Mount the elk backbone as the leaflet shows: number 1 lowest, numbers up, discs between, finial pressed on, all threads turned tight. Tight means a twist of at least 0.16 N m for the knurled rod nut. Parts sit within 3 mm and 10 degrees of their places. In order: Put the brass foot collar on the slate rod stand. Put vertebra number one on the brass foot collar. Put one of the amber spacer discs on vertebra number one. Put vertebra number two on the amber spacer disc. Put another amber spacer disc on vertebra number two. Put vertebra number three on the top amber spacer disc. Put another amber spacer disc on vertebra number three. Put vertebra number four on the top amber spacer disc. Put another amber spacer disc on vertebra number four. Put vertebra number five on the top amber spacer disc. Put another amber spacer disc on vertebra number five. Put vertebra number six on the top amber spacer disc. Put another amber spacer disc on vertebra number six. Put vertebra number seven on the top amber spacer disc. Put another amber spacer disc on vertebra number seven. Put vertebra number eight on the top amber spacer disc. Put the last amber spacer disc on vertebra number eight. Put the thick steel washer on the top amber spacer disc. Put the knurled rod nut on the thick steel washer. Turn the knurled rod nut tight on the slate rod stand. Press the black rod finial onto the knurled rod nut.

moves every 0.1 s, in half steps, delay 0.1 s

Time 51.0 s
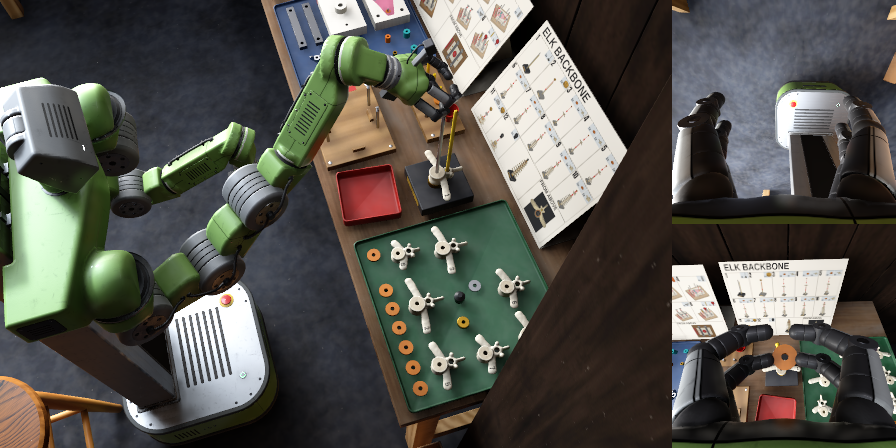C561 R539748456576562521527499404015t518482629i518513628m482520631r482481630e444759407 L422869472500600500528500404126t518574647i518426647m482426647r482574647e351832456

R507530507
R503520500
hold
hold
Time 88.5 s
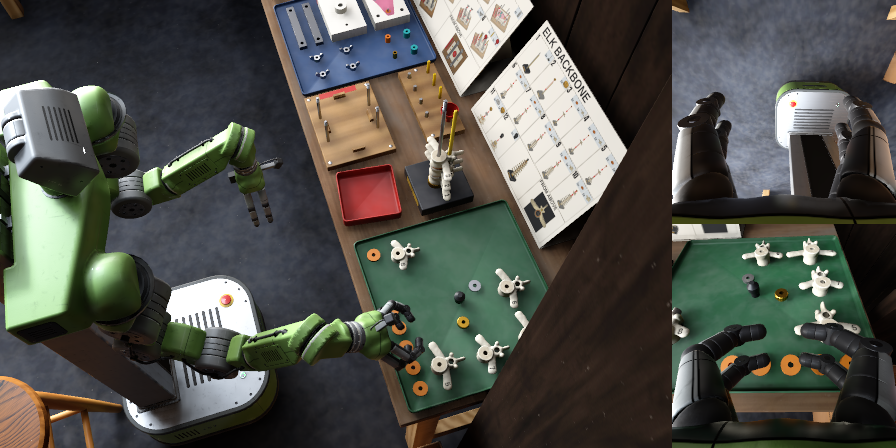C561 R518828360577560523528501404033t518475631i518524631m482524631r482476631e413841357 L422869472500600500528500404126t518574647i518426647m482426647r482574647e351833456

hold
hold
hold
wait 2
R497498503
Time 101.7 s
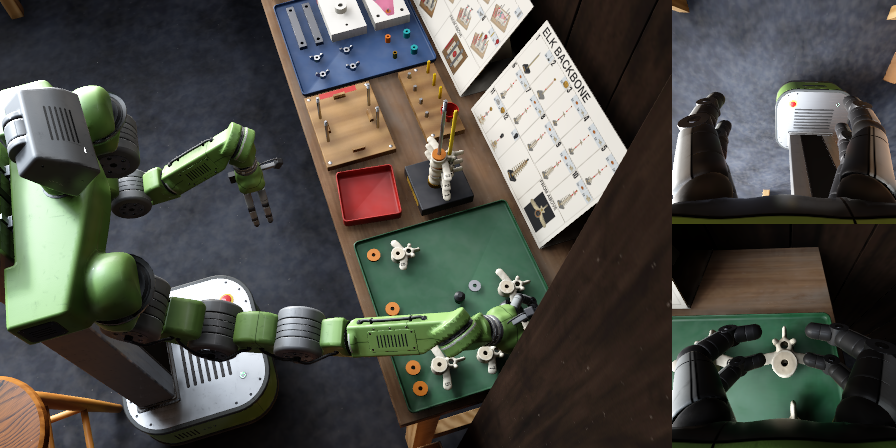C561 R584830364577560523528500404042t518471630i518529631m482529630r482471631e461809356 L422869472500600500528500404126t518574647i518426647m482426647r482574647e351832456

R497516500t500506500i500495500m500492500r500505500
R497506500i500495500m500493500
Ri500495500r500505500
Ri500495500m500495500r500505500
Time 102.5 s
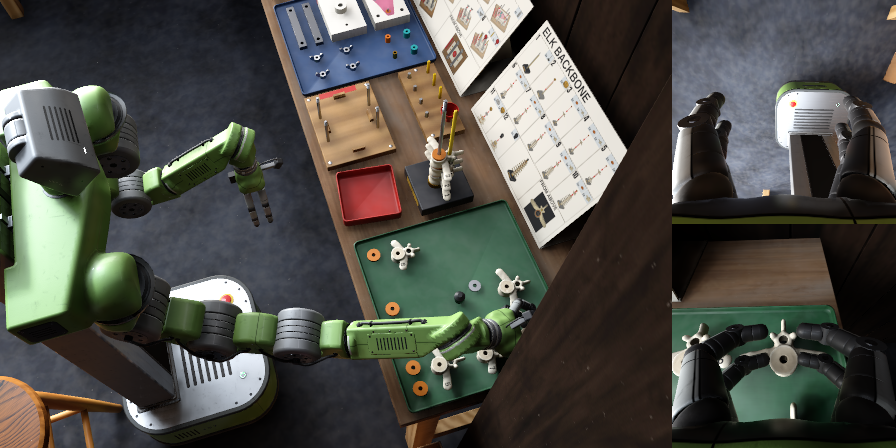C561 R584834363577560522528500404026t518478630i518520631m482523631r482475631e460811356 L422869472500600500528500404126t518574647i518426647m482426647r482574647e351832456

Rt500501499i500496498m500494498r500507498
R499494501t500501498i500494497m500492497r500509497
R499478501
R497458503i500497499r500507497
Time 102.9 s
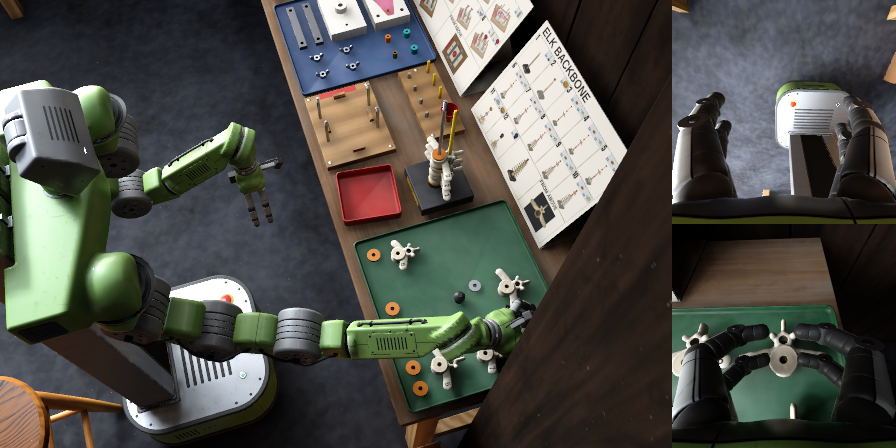C561 R584834363576560522528500404022t518479630i518517629m482522630r482477631e460810356 L422869472500600500528500404126t518574647i518426647m482426647r482574647e351832456

R492434509
R488418519
R479412540
R473416559
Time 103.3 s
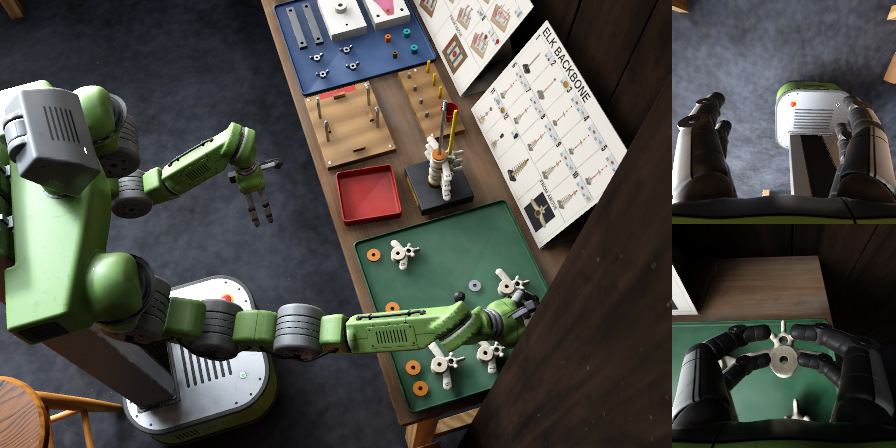C561 R582819366577560522528500404018t518480629i518514628m482522630r482477631e461804358 L422869472500600500528500404126t518574647i518426647m482426647r482574647e351832456

R468422569
R468422572
R468422569
R469422568
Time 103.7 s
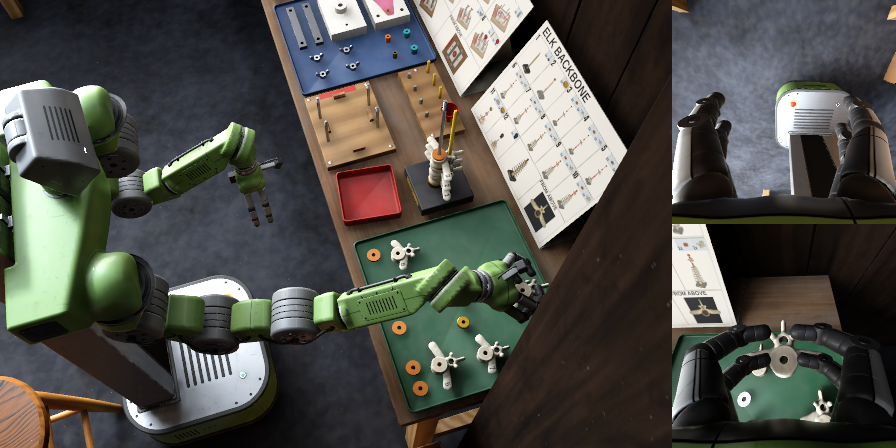C561 R577804379577560522528500404018t518480629i518514628m482522630r482477631e459800364 L422869472500600500528500404126t518574647i518426647m482426647r482574647e351832456

R469422568
R468422569
R468420569
R468424569
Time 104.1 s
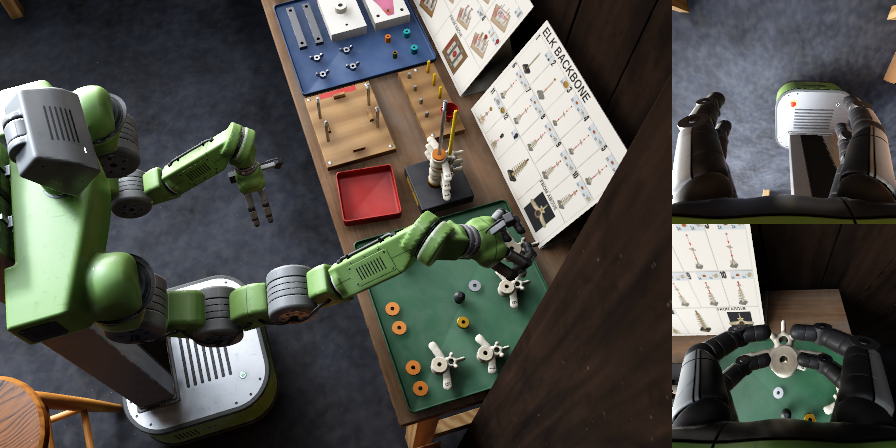C561 R570785396577560522528500404018t518480629i518514628m482522630r482477631e458789374 L422869472500600500528500404126t518574647i518426647m482426647r482574647e351832456

R467422568
R467422568
R467422568e513464547 Le503498500
R467424568
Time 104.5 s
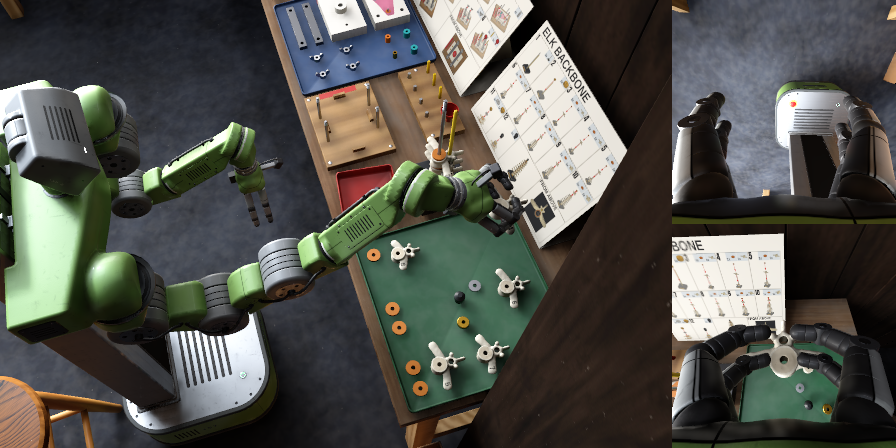C561 R563768411577560522528500404018t518480629i518514628m482522630r482477630e458778383 L422869472500600500528500404126t518574647i518426647m482426647r482574647e351832456

R469424568
R468422569
R465428572
R462436574
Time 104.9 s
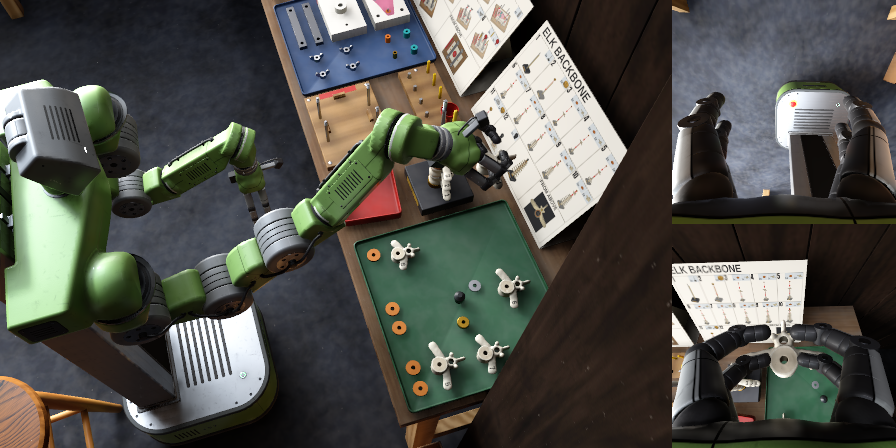C561 R557754425576560522528500404018t518480629i518514628m482522630r482477630e456768390 L422869472500600500528500404126t518574647i518426647m482426647r482574647e351832456

R459454583
R457470590
R457486592e474478552
R458496588e476488548
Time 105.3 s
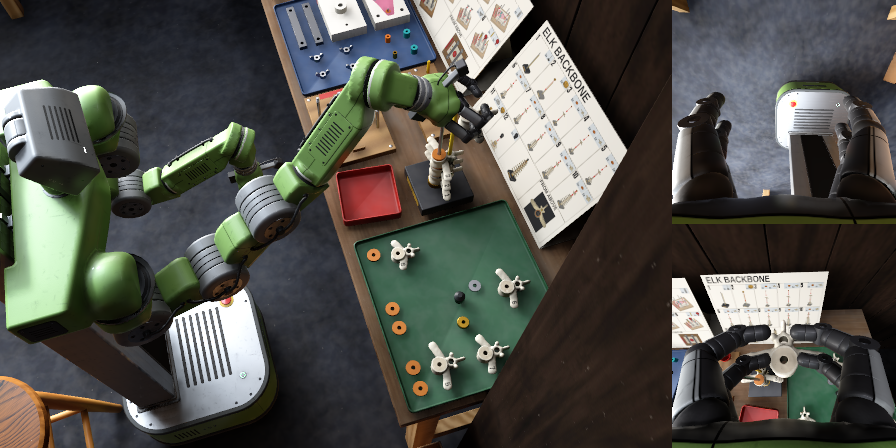C561 R548743446576561522528500404018t518480629i518514628m482522630r482477630e449754403 L422869472500600500528500404126t518574647i518426647m482426647r482574647e351832456

R468508569e480500537
R476518545e489512526
R487524522e496526517
R496526504
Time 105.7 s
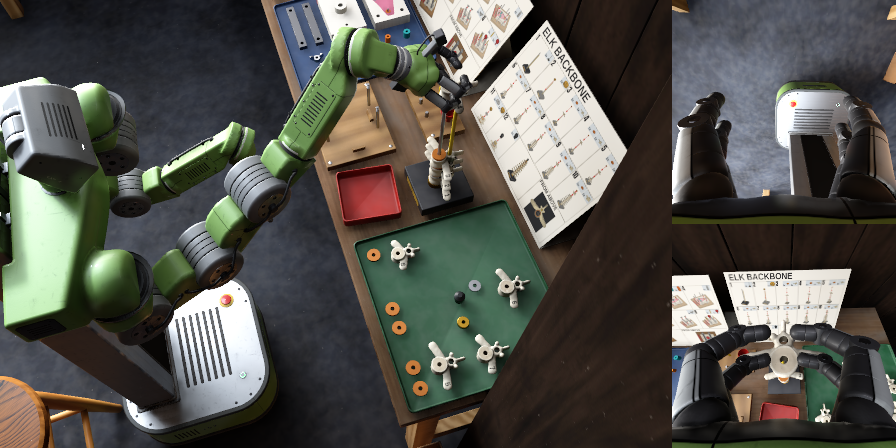C561 R542745459577560522528500404018t518480629i518514628m482522630r482477630e446755408 L422869472500600500528500404126t518574647i518426647m482426647r482574647e351832455

R497516497500500500500
R497504497
hold
hold
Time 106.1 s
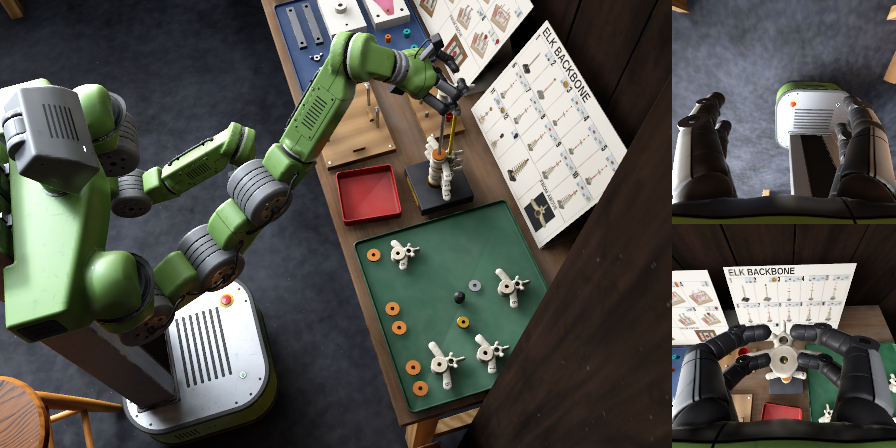C561 R542749460577560522528500404018t518480629i518514628m482522630r482477630e446759409 L422869472500600500528500404126t518574647i518426647m482426647r482574647e351832456

hold
hold
R499498496
R499500493
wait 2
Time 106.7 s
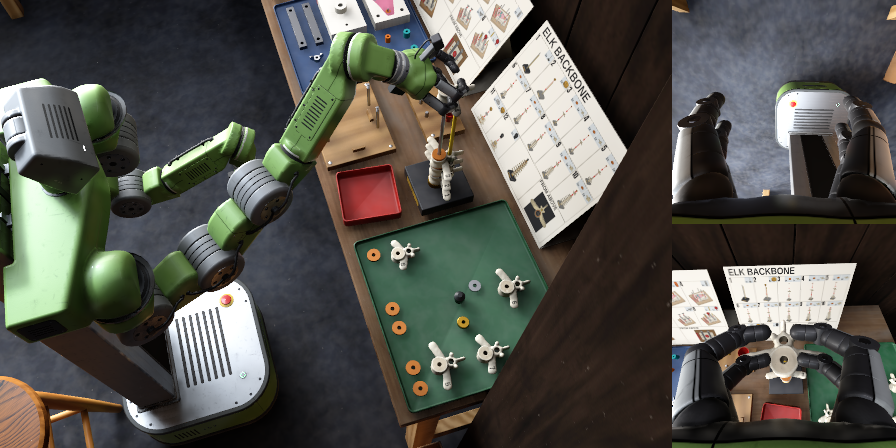C561 R542749459577560522528500404018t518480629i518514628m482522630r482477630e446760409 L422869472500600500528500404126t518574647i518426647m482426647r482574647e351832456

hold
R497504497
R497508497
R500512497
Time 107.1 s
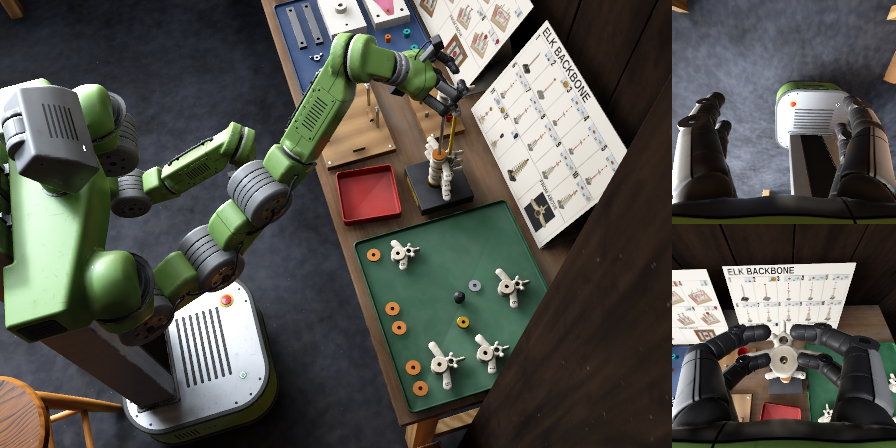C561 R542750459577560522528500404018t518480629i518514628m482522630r482477630e446761409 L422869472500600500528500404126t518574647i518426647m482426647r482574647e351832456

R500510497
R497504497
hold
hold
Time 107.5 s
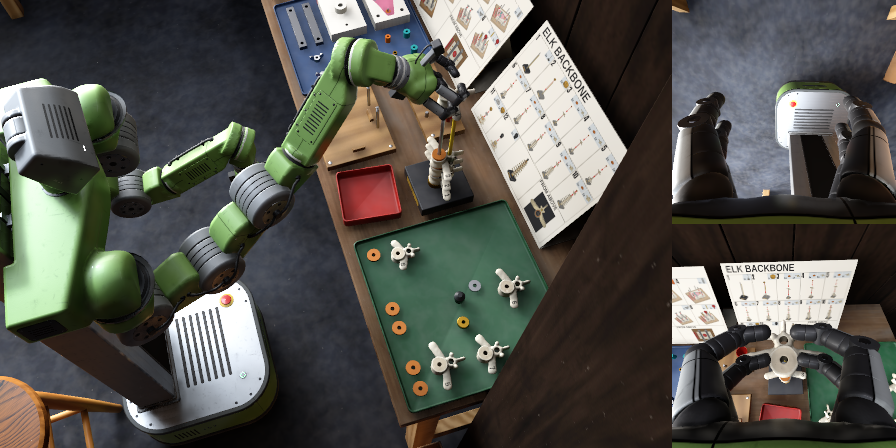C561 R542752459577560522528500404018t518480629i518514628m482522630r482477630e447763409 L422869472500600500528500404126t518574647i518426647m482426647r482574647e351832456

hold
R497518497
R497538497
R499560499
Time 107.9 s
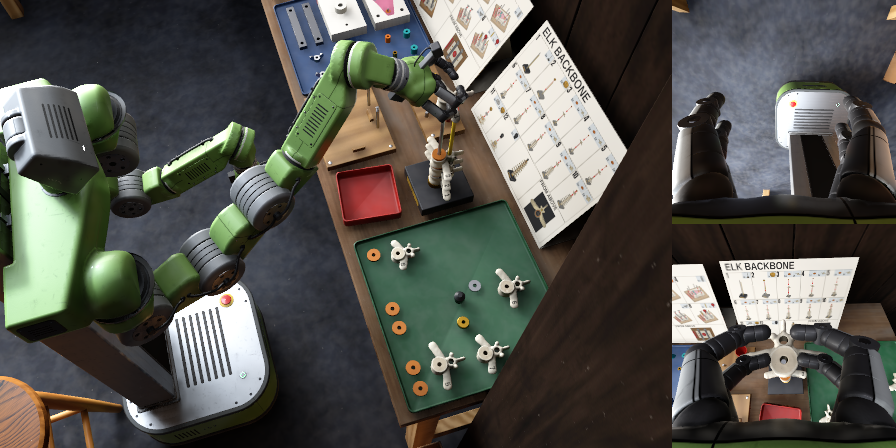C561 R542756459577560522528500404018t518480629i518514628m482522630r482477630e447767409 L422869472500600500528500404126t518574647i518426647m482426647r482574647e351832456

R499574499
R499586499
R499590499
R499592499
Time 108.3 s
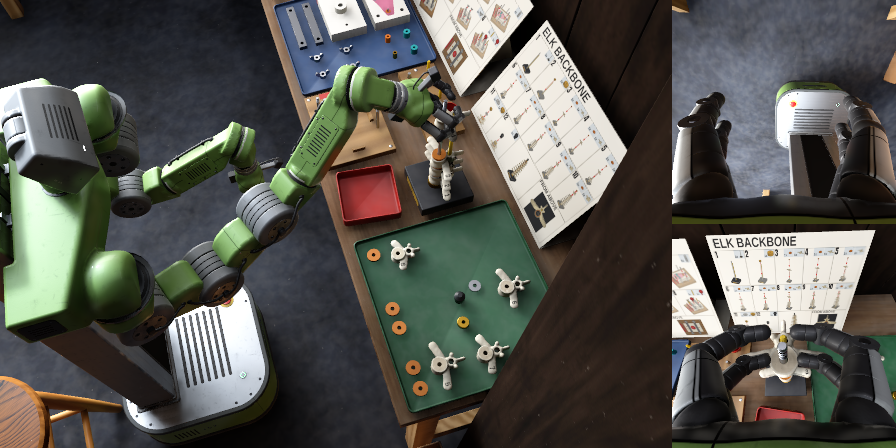C561 R542772459577560522528500404018t518480629i518514628m482522630r482477630e446780409 L422869472500600500528500404126t518574647i518426647m482426647r482574647e351832456

R499588499
R497580497
R499566496
R500548497
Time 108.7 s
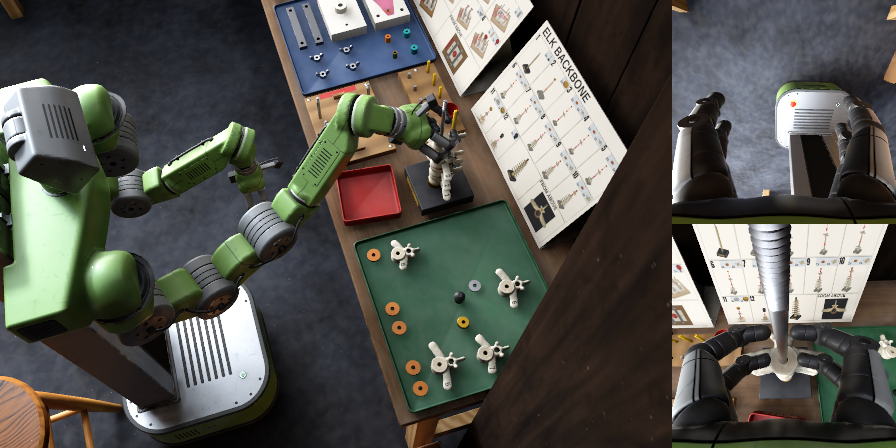C561 R542792459577560522528500404018t518480629i518514628m482522630r482477630e444799407 L422869472500600500528500404126t518574647i518426647m482426647r482574647e351832456

R499532499
R499516499t500498500i500504501m500497498r500503498
R499504499t500493501i500511502m500503499r500497499
R497500497t500491502i500515502m500508500r500494500
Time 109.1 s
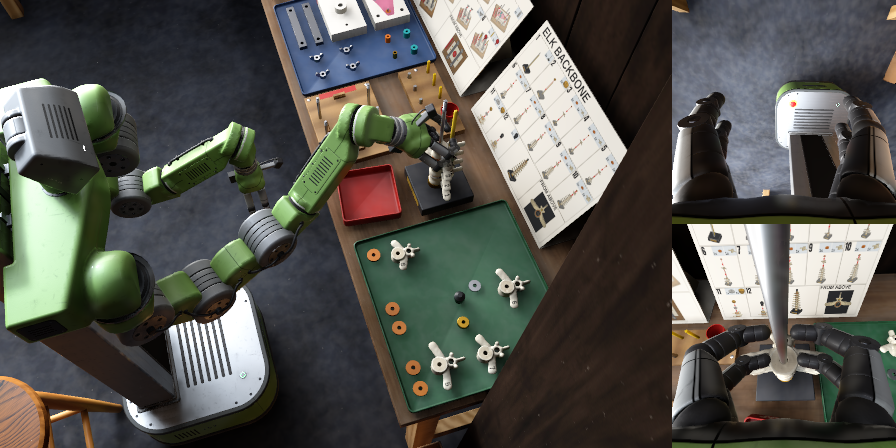C561 R542797459577560522528500404020t518479629i518515628m482522630r482477630e443802406 L422869472500600500528500404126t518574647i518426647m482426647r482574647e351832456

Rt500492502i500513502m500508501r500493501
hold
R499500499r500497500
Rm500501500r500499500
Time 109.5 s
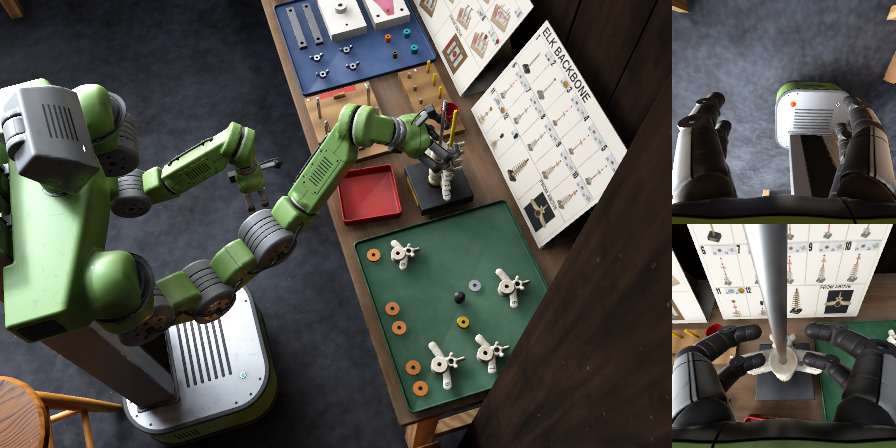C561 R542797459577560522528500404043t518470631i518529631m482530631r482470631e443802406 L422869472500600500528500404126t518574647i518426647m482426647r482574647e351832456

hold
R495498497
R479494492
R461490487t500504500i500497500m500497500r500503500
